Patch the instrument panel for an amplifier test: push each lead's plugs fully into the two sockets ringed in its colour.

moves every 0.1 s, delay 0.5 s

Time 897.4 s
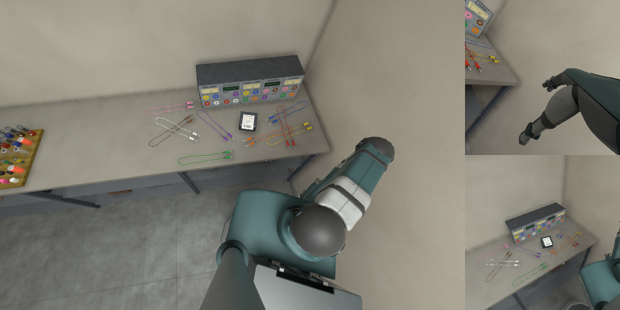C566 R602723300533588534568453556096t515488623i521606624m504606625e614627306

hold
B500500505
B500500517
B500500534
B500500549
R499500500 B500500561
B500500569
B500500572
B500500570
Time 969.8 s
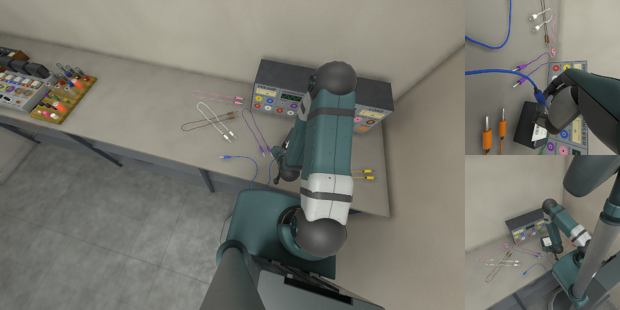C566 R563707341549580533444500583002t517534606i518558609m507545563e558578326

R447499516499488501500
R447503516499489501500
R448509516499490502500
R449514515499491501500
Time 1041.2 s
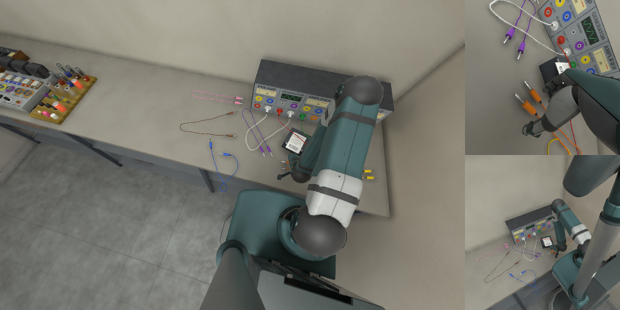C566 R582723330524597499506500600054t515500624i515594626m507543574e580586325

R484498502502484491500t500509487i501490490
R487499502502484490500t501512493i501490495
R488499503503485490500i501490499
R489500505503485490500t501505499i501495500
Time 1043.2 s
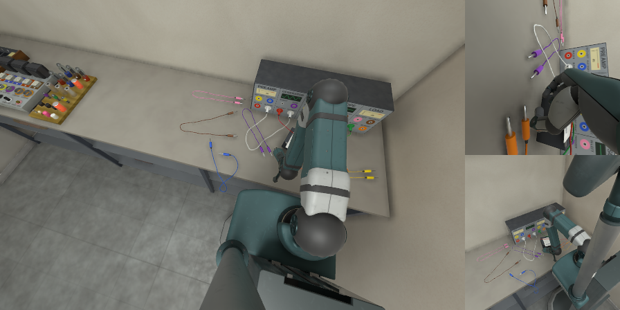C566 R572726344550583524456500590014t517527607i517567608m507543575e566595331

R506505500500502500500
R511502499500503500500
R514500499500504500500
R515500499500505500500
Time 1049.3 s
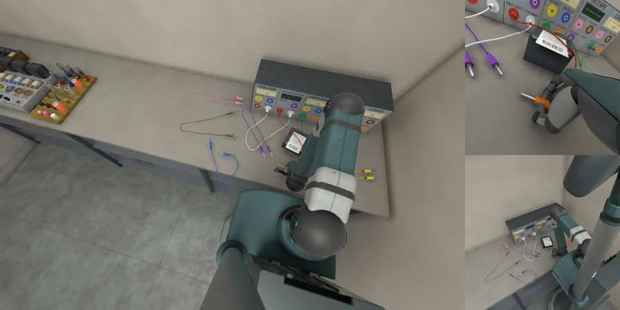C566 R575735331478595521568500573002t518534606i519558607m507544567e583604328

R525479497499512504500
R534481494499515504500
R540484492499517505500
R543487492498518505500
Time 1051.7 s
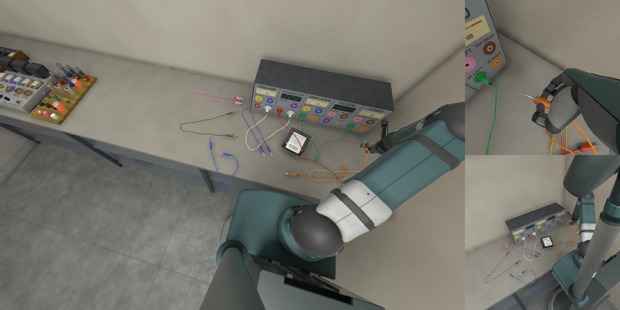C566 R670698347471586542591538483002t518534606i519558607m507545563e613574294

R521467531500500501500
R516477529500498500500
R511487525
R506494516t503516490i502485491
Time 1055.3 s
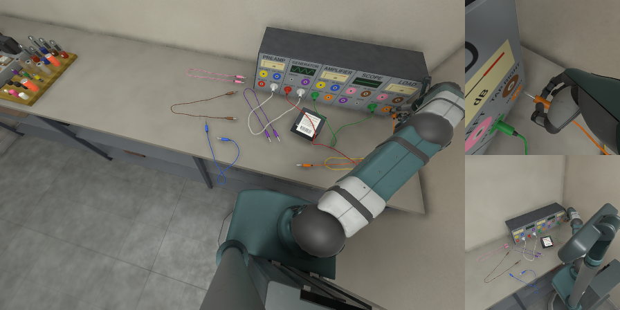C566 R691672375467584544585546476002t520535606i520558607m507545563e616591302

hold
hold
hold
hold
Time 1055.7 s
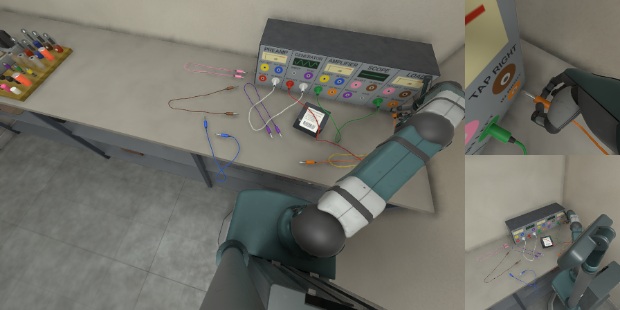C566 R691670375467584544585546476002t520535606i520558607m507545563e616591302

R499502503499498500500
R499504506498497501500
R500503507
R501502506
R501500506
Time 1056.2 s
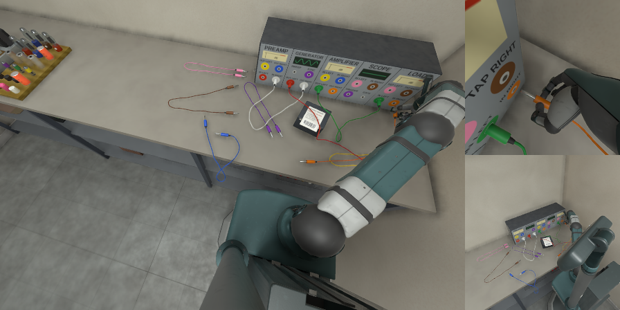C566 R691670375467584544585546476002t520535606i520558607m507545563e616592302

R501500505
hold
hold
hold
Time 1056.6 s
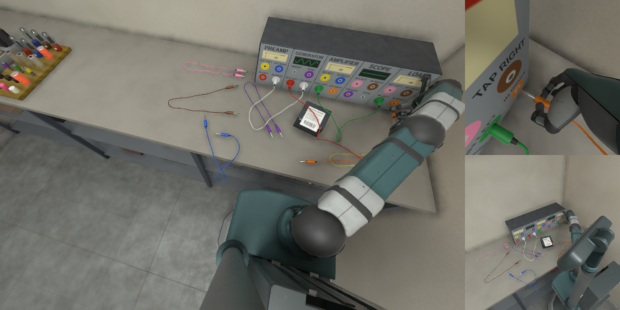C566 R690671377465584541585547478002t520535606i520558607m507545563e616597303

R499500497
R497499492
R497500492
hold
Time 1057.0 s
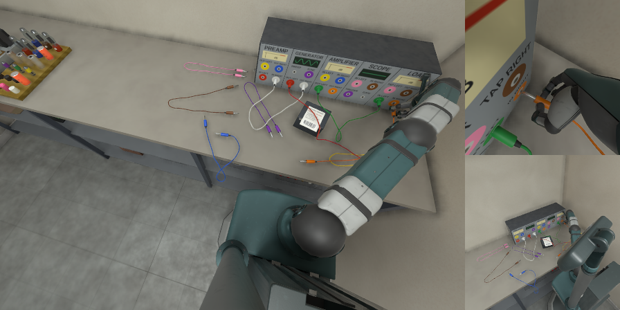C566 R691671379465584541585547478002t519535606i520558607m507545563e616601304

hold
hold
hold
hold
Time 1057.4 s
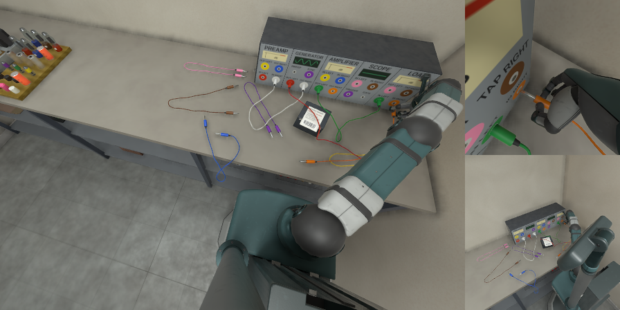C566 R690671377465584541586547478002t520535606i520558607m507545563e616595302

R500499501
R500498503500501501500
R500498505
R501499505
R501500505
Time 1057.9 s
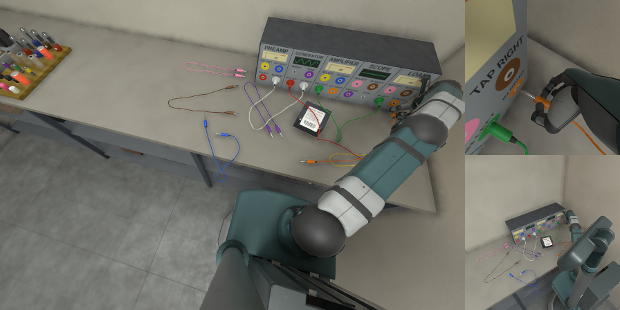C566 R690671376465584541586547478002t520535606i520558607m507545563e616595302

R501500505
hold
hold
hold
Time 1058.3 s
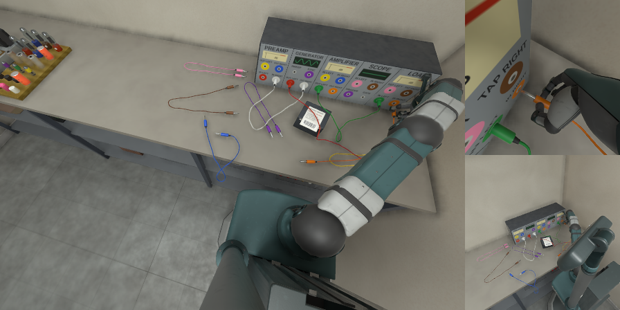C566 R690671378465584542585547477002t520535606i520558607m507545563e616597303

R500499503502499497500t502518490i502483490
R501497505504498494500t502519488i502482488
R501496505504498494500t503519488i503481488
R501497505503498495500i504482489
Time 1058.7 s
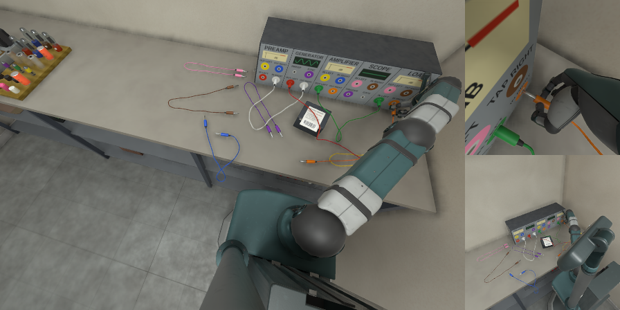C566 R691671379465584542585547477002t520535606i520558607m507545563e616601304

R502498507502499497500
R502498508
hold
R501501504
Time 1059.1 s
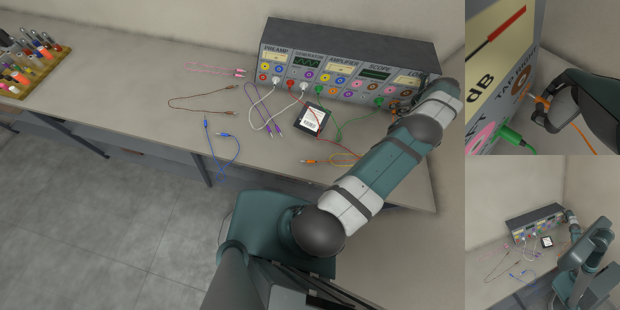C566 R691670381469584544588543481002t520535606i519558607m507545563e615595303

hold
hold
R500500500t500515492i503486492
R500500499t500505498i501495498
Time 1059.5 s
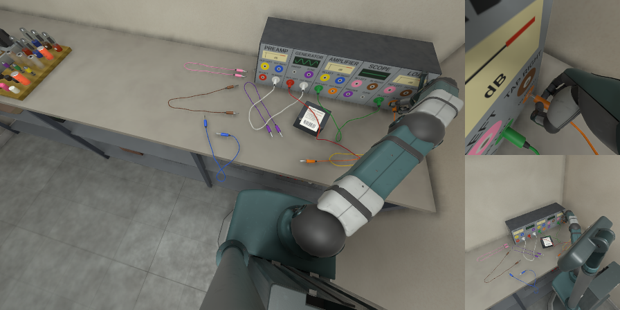C566 R692669383470584546589541483002t521535606i518558608m507545563e615595304

R500500498t500499500i500501500
R499501498500501500500t500496501i500503500
R498501495501504502500
R498500491501507503500
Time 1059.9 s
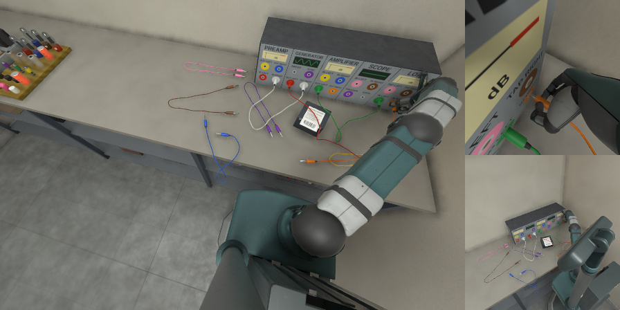C566 R692669383470584546589541483002t521535606i518558608m507545563e615596304

R498499489502509503500t500499499
R497500489502509503500t499501499i499502500m500500502
R497500489502509503500m500499504
R498500490502509503500t498501500m500499506
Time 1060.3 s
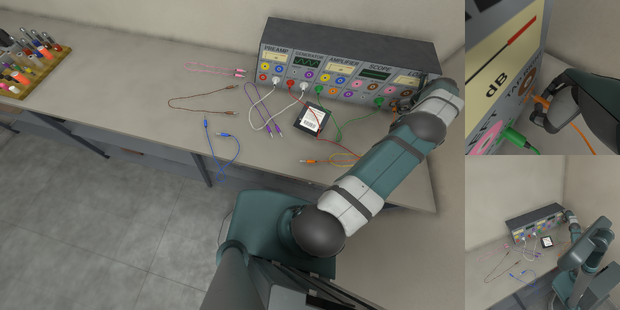C566 R691669382471584546589542482006t521532607i518560608m507545563e615594303

R499500493m500499505
Rt498500500m500500505
Rm499500505
hold
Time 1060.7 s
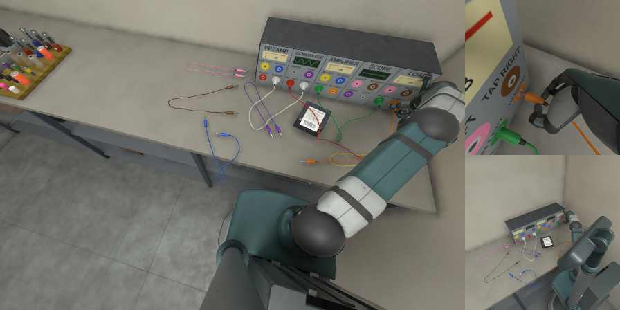C566 R690669378473581552584546472007t521531606i518562608m507545563e614588302

Rt499505500i501495500m500500503
Rm500500502
Ri501495500
Ri500495500
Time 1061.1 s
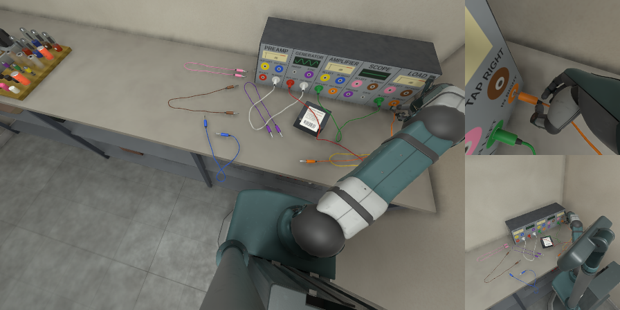C566 R690669376475580555581548467007t519532606i518563608m507544570e614584300

Rt500496500i500495500
Ri500495500
Rt500498500i500499499
Rt501505498i501496497m500500499
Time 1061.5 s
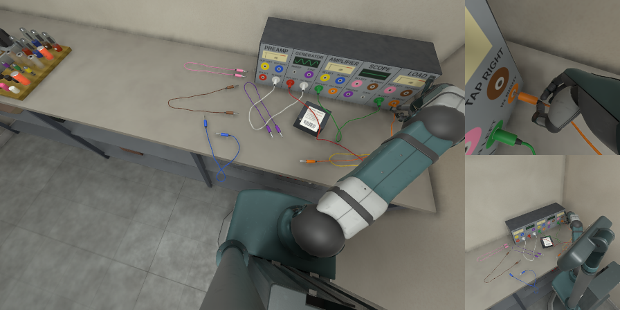C566 R690669376475580555581548467001t518535606i519559608m506543574e614585300

Rt501511495i502492494m500500497
Rt501513493i502489493
Rt501512494m500500497
R501499503m500500497
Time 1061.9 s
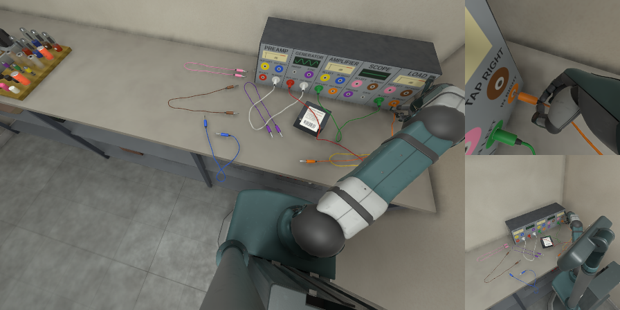C566 R690669376475580555581548467001t518533606i519554608m506543574e614585300

R502499507t501510495i501491495m500500497
R502499510t501508496i500492496m500500497
R502499511t502509496i501490495m500500497
R502499512500499500500t503511495i502489494m500500497
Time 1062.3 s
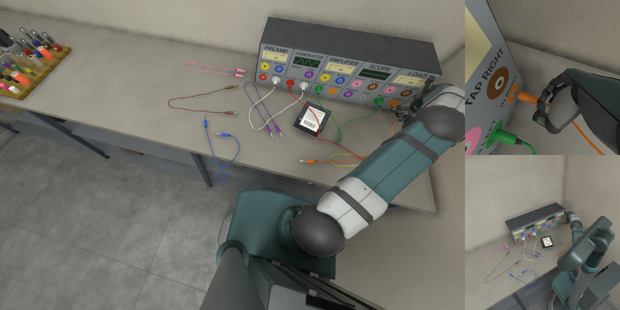C566 R690669376475580555581548467000t518536605i520553607m506543571e614585300

R503499514m500500497
R503499517t504511494m500500497
R502500514t504512494i502488493m500501498
R502499512
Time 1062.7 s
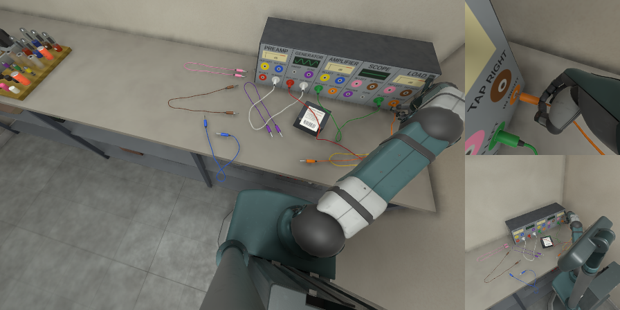C566 R691669378475580555581549467000t515537605i519553607m506543567e614588302

hold
hold
R501500507i502489494m500501499
R501499504t503507497i501494497m500500502
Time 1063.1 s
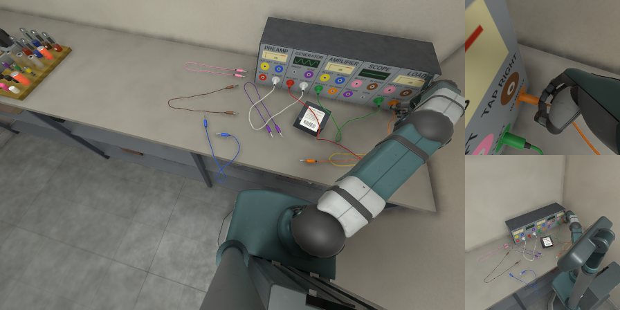C566 R691669380474580555581549467000t515537605i520553607m506544564e615591303

R500500502500500500500t503498500i500505500m500499507
R499499500t502491501i498512501m500499506
R499499499t502490502i498513501m500499508
R500499497t501489502i498511501m500500505
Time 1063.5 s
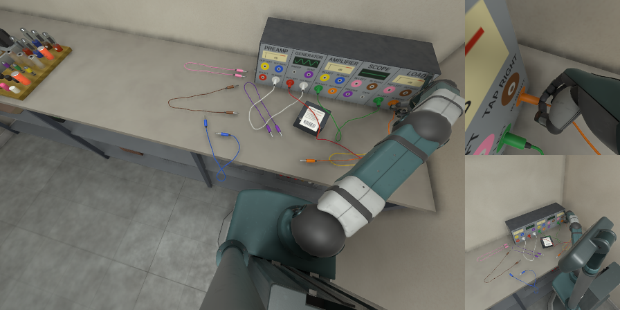C566 R692669381474579555581549467000t515537605i519553607m506544563e615592304

R503493492500501500500t501496501i500504500m500500505
R504488489500502500500
R503490491t500501500i500499500m500500501
hold
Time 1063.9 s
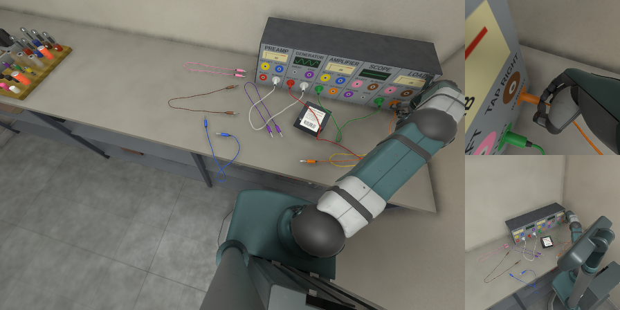C566 R691669379475579555581549467004t517533605i518560607m506544569e614589302

R500500500
R499500501t500501500
hold
hold
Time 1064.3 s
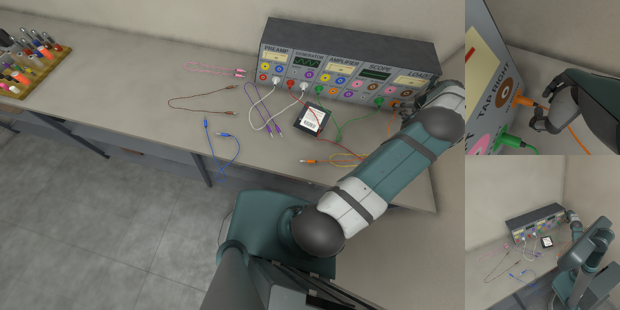C566 R692666376476579556580549466013t518527607i518567607m506543574e614586301

R499497493t500498500i500502500
R498494485500502500500
R496494477500503500500
R492498472
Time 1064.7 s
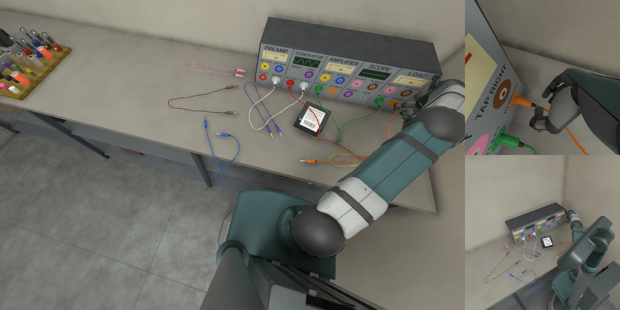C566 R692665376476579556580549465013t518527607i517566608m506543574e614585300

R488501467498496498500
R485502464497490495500
R483503463496486493500
R482504463495484492500
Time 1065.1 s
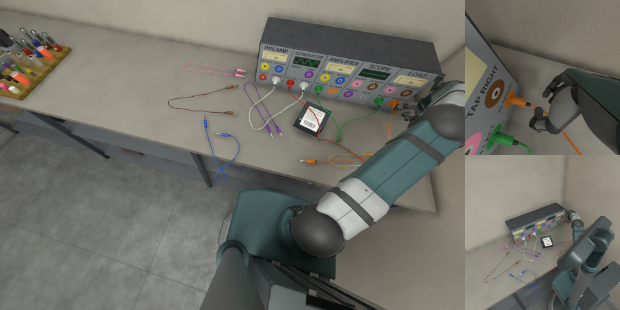C566 R691664372477579556580549464015t517526607i517568608m506543574e613581299

R482504462494483492500
R482504463494483492500
R481504463494484491500
R481504463494484491500
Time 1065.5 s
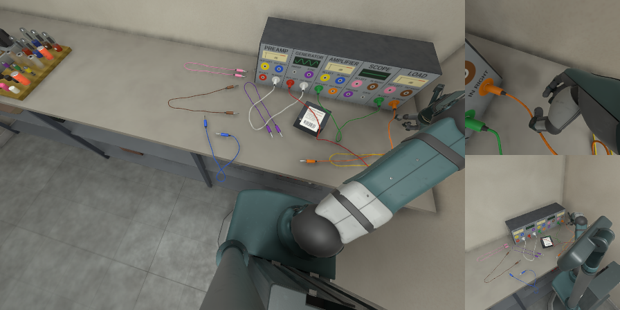C566 R686664358477582552585544470015t517526607i517568608m506543574e610569292

R481504463493484492500
R481505463492485492500
R481505463492485492500
R481504463492485491500
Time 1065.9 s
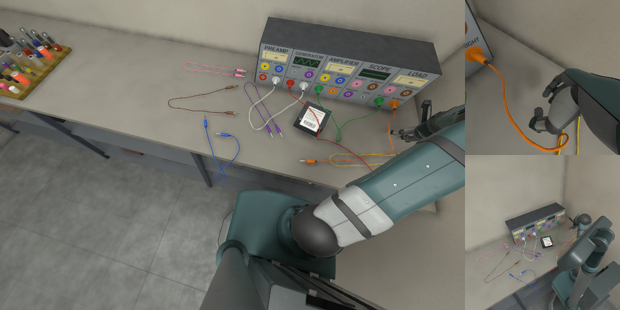C566 R678666342476589540595530488015t517526607i517568608m506543574e606558285

R480504463491485491500
R480505463491486491500
R480505463490486491500
R480505462490486491500
